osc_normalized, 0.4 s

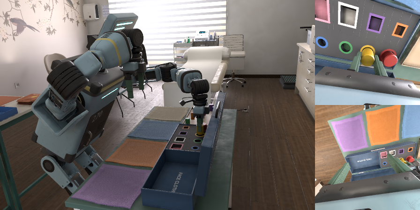R 390 -186 367, 0 0 -100, 0 100 0, 110. L 604 73 109, 0 0 -100, 0 100 0, 35. Base. Camera 796 -1159 654, -30 90 -32, 95 29 -7

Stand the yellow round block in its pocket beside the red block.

[0.000, 0.000, 0.000, 0.000, 0.000, 0.000, -1.00, 0.000, -0.002, -0.057, 0.000, 0.000, 0.000, 0.48, 0.000, 0.000, 0.000]
